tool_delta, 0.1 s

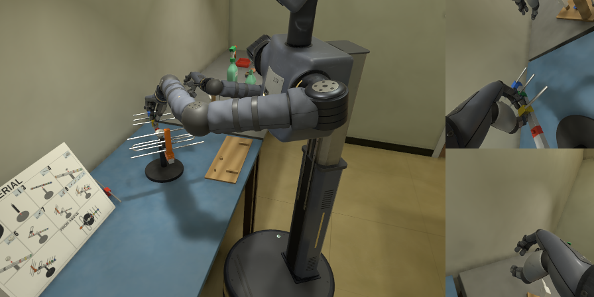R -169 589 1441, -53 71 47, -18 -64 75, 28, tips 14 25 125, 23 68 126, 6 68 125, -10 40 66, -22 39 60. L -274 605 1131, -33 94 -10, 36 3 -93, 17, tips 15 -30 124, 24 -62 125, 6 -62 125, -10 -43 56, -22 -42 51. Camera 792, 0 55 84, 100 0 0

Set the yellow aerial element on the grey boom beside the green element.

R500500500500500500501t500500500i500500500m500500500r500500500l501500500 L496500487498497497511t500504500i500493500m500494500r500500504l501502505
